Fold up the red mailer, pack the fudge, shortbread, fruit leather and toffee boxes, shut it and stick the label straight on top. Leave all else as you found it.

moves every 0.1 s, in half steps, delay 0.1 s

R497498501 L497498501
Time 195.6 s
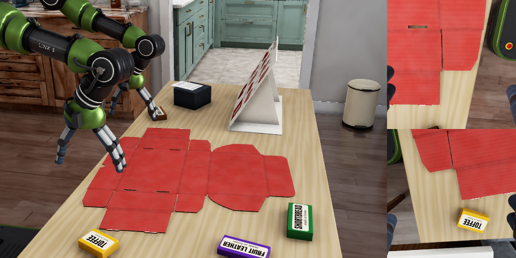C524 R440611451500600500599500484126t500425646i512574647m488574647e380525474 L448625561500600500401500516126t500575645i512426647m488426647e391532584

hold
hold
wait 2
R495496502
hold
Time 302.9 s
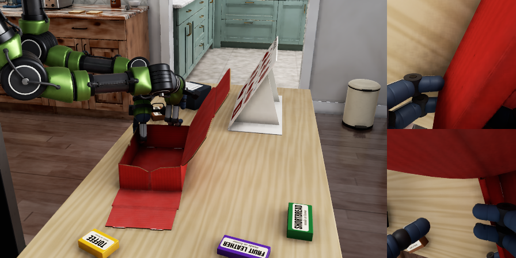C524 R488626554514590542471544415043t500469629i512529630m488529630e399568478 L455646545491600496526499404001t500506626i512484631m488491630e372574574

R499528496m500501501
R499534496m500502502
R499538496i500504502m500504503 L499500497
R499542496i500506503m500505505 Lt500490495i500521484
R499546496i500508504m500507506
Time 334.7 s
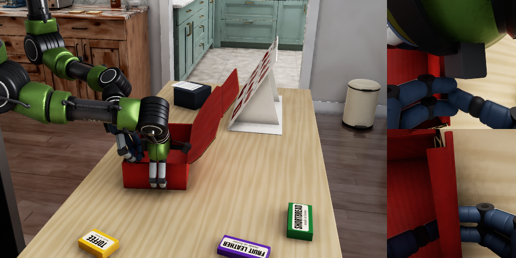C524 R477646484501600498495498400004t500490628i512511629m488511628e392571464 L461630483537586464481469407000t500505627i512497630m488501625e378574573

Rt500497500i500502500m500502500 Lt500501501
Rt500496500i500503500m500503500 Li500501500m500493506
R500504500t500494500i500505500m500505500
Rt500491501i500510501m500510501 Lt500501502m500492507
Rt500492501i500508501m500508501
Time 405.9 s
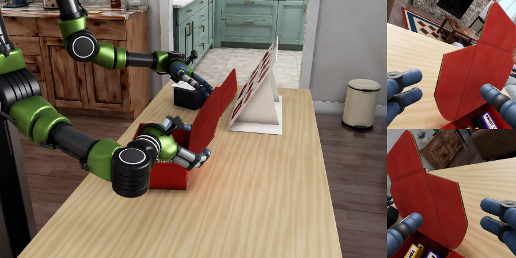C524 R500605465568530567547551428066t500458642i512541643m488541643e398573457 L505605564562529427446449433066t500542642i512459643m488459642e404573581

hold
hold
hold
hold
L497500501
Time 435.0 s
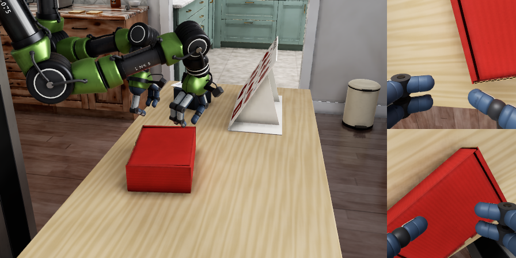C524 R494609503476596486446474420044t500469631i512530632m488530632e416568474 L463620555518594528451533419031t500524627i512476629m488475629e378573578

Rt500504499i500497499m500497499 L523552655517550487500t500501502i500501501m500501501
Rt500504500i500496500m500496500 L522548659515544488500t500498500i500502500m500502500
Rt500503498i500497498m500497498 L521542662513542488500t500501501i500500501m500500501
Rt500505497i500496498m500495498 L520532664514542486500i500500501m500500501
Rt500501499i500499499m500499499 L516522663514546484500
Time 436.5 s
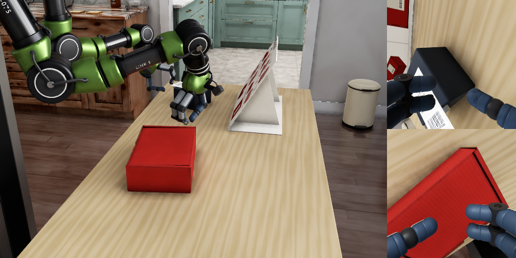C524 R494609503476596486446474420029t500477629i512523631m488523631e417568474 L473627640570571492429570506031t500525630i512476630m488476630e392574577

L498480629492572474500
L496490611491564478500
L497500590492552482500
L497504556496534488500
hold
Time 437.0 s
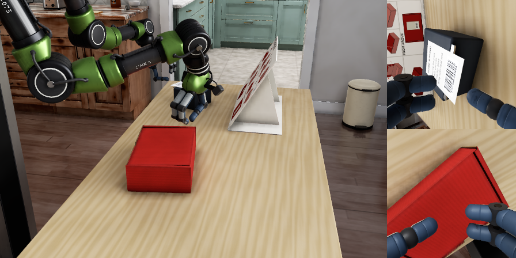C524 R494609504476596485446474420029t500477629i512523631m488523631e417568474 L473624664569557455452582530031t500525630i512476630m488476630e405567607

hold
L498498499
hold
hold
L509510486500498500500
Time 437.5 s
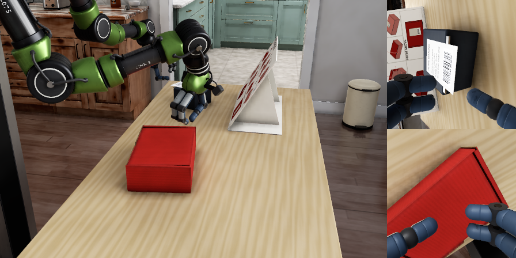C524 R494609503476596486446474420029t500477629i512523631m488523631e417568473 L473625668567555450456584533031t500525630i512476630m488476630e407564613

L522520474500496500500
L530530464
L532532463500496500500
L530530468
L529526472
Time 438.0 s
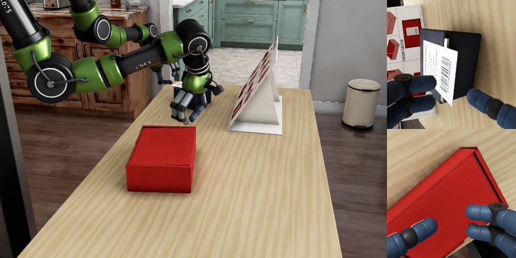C524 R494609503476596485446474420029t500477629i512523631m488523631e417568474 L477629664568555451456584532031t500525630i512476630m488476630e408565610

L528518476
L527508478t500496500i500504500m500504500
L515502486t500495500i500505500m500505500
L502498494t500495500
L494498500t500495500i500505500m500505500
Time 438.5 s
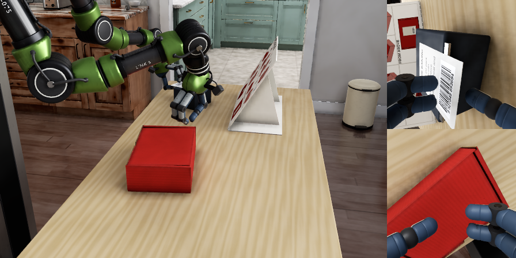C524 R494609503476596485446474420029t500477629i512523631m488523631e417568474 L483633659568555451455584532026t500522630i512479630m488479630e410565609

Lt500495500i500505500m500505500
Lt500495500
Lt500495500i500505500m500505500
Lt500495500i500505500m500505500
Lt500495500
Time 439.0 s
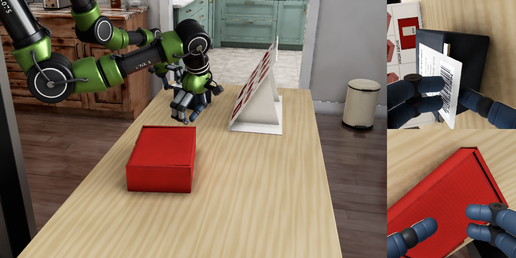C524 R494609503476596485446474420029t500477629i512523631m488523631e417568474 L482633659568555451455584532011t500514630i512486630m488486630e410565609

Lt500495500i500505500m500505500
Lt500495500i500499500m500499500
Lt500495500i500499500m500499500
Lt500498498i500502499m500502499
L499496497t500497497i500505498m500505498
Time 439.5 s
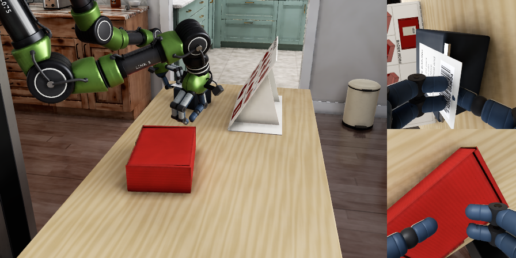C524 R494609503476596485446474420029t500477629i512523631m488523631e417568474 L482633659568555451456584532003t500508630i512487631m488487631e410565609

L504484495t500496496i500507497m500507497
L506470494
L510460491i500506497
L510454491i500505498m500505498
L510450491t500497499
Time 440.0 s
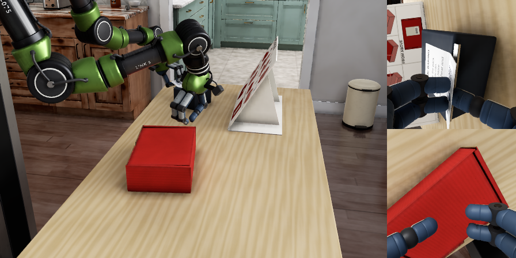C524 R494609503476596485446474420029t500477629i512523631m488523631e417568474 L484629658568555451455584532000t500506627i512492629m488492629e409566607

L510450491
L510450489
L510448491499500497500i500504498m500504498
L507434492494500494500
L504420495490500486500
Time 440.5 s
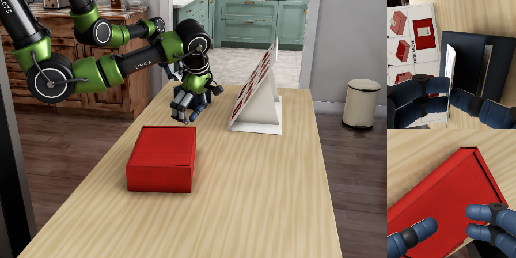C524 R494609503476596485446474420029t500477629i512523631m488523631e417568474 L486619657568554452456584532000t500506627i512492629m488492629e409567605

L499406496487500483500
L497406497486500480500
L497428497
hold
hold
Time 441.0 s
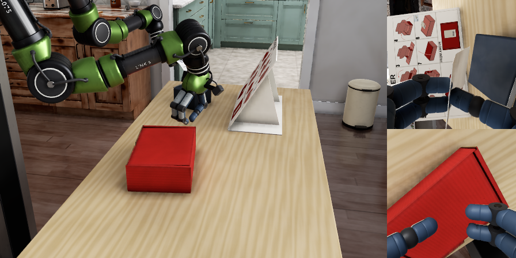C524 R494609503476596485446474420029t500477629i512523631m488523631e417568474 L486604657573544448464590525000t500506628i512492629m488492629e408567606

hold
L498496499
hold
hold
hold
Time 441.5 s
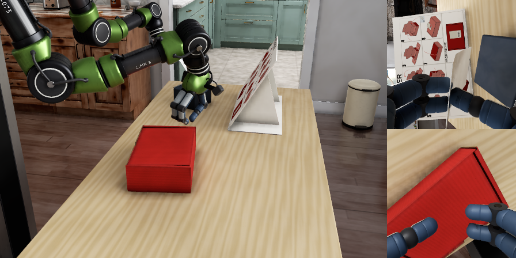C524 R494609503476596485446474420029t500477629i512523631m488523631e417568474 L486602656574543448465590524000t500506628i512492629m488492629e408567606

hold
L499496497
hold
hold
hold
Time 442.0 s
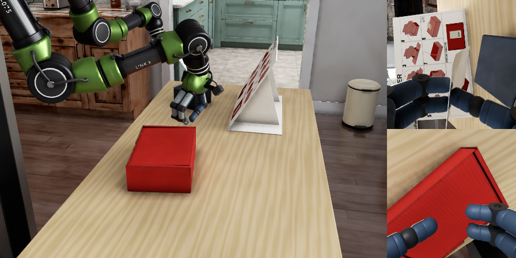C524 R494609503476596485446474420029t500477629i512523631m488523631e417568474 L486601656574543448465590524000t500506628i512492629m488492629e408567606

R493502489511482506500 L520500450500496500500
R491504478519464513500 L541502402498492499500
R488506468525448520500 L559506358498488499500
R489508464528442523500 L565506343501484498500
R488508464527440527500 L563508336501484498500
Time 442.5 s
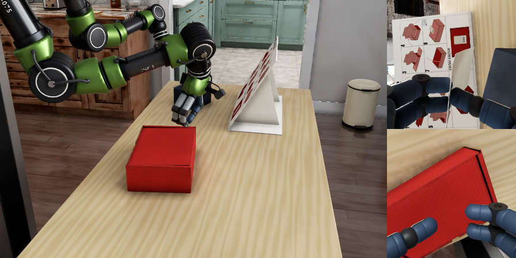C524 R493610501471595489464478409029t500477629i512523631m488523631e418568472 L493602642576543451464590523000t500506628i512492629m488492629e407569598

R488506468525444526500 L559510336499482497500
R491504478517460519500 L552512336498480499500
L544516335498478499500
L533520331498476499500
R496498499501496503500 L518524330498474499500
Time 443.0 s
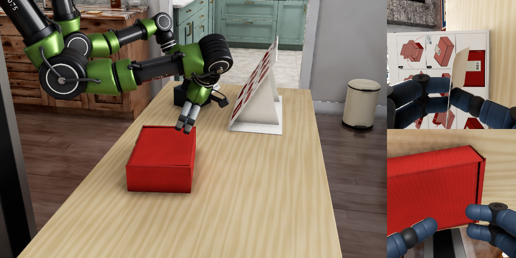C524 R491611496462592491494488401029t500477629i512523631m488523631e426565471 L506606607582543463461590517000t500506628i512492629m488492629e394574578

R496498499 L495528330498470499500t500498500i500505498m500505498
L473532333498468499500
L445530338498468499500
L428524345499470497500
L419512352499474497500t500496499i500505497m500505497
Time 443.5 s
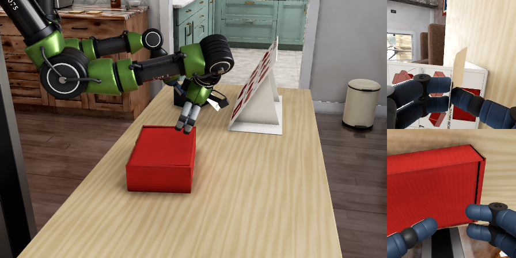C524 R491611496461592491496488401029t500477629i512523631m488523631e427564471 L501612574588543481458590508000t500506628i512493630m488493630e373572573

L419500358497478497500
L424488362496482499500
L430480362498486499500
L436472358498490499500
L440466353498492499500
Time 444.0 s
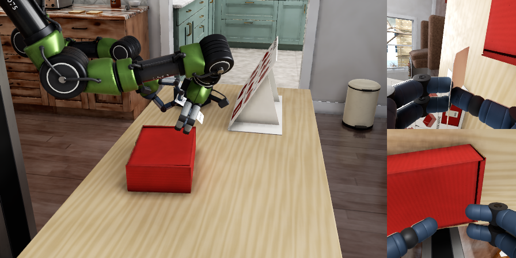C524 R491611496461592491495488401029t500477629i512523631m488523631e427564471 L488610550590542492458591502000t500506629i512493630m488493630e364570583

L442464348
L444466342498496499500
L446482343
L451498351500498500500
L464506392
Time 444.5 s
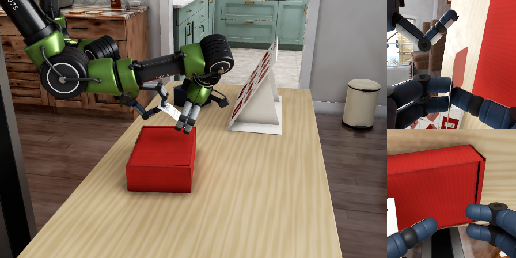C524 R491611496461592491495488401029t500477629i512523631m488523631e427564471 L478605520591541495459591500000t500506629i512493630m488493630e377572589

hold
hold
hold
hold
hold
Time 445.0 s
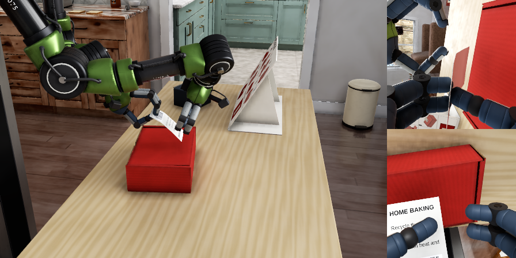C524 R491611496461592491495488401029t500477629i512523631m488523631e427564471 L474606509591542496458591500000t500506629i512493630m488493630e384573584

hold
hold
hold
L499500502
hold
hold
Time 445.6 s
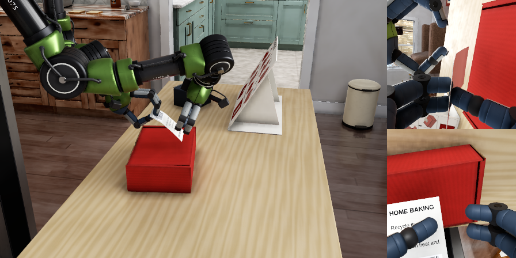C524 R491611496461592491495488401029t500477629i512523631m488523631e427564471 L474606509591542495458591500000t500506629i512493630m488493630e384573584

L498500499
hold
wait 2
L502516501504502501500
L506532502506504500500
L508542503
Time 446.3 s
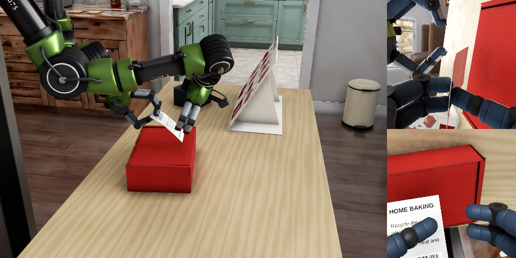C524 R491611496461592491495488401029t500477629i512523631m488523631e427564471 L475607509591542495458591501000t500506629i512493630m488493630e384573584

L504540501504502501500
L497534501502500511500
R497502503 L489532500503500522500
R484520520 L485530501502500530500
R473540541 L483530500502502537500
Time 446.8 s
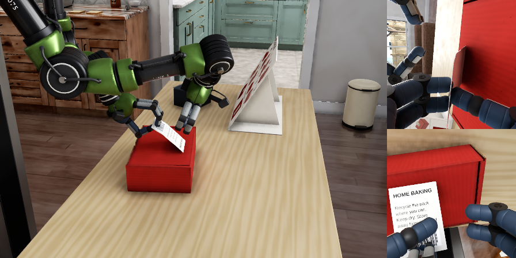C524 R491611496461592491495488401029t500477629i512523631m488523631e427564471 L475615509588548496452588504000t500506629i512493630m488493630e385573583

R463556557499500497500 L483530500501500539500
R459560562 L483530500502500541500
R459560555 L485530501502500541500
R462558542 L487530502502500541500
R470552525 L492522499502500530500
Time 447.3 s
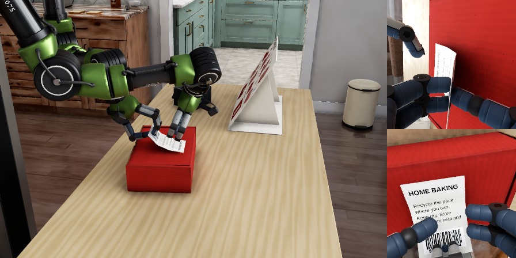C524 R484623507462592490495488401029t500477629i512523631m488523631e420567473 L471622510570572496429570505000t500506629i512493630m488493630e389574576

R476546513
R485538505 L496504499
R493530502 L496500499499500502500
R496520501
Rt500498502 L498500499
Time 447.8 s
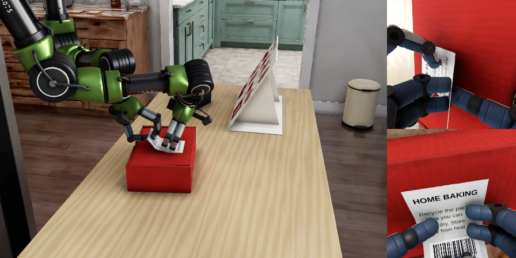C524 R481629509462592491495488401027t500479627i512523630m488523631e418568474 L470624510564577496423564505000t500506629i512493630m488493630e390574575

Ri500499500
Rt500497503
hold
Rt500496504i500498501
Rt500495505 Lt500497499i500504498m500504498
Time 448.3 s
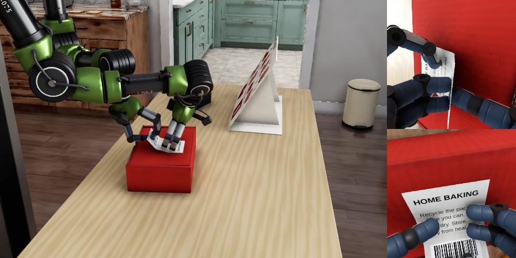C524 R481629509463592491495489401027t500479627i512523630m488523631e418568474 L470624509564577496423564505000t500506629i512493630m488493630e391574574

Lt500499499i500501499m500501499
Rt500494505i500498501 Lt500501500i500499500m500499500
Rt500493505 Lt500502500i500498500m500498500
Lt500504500i500497500m500497500
Rt500492505 Lt500505500i500495500m500495500
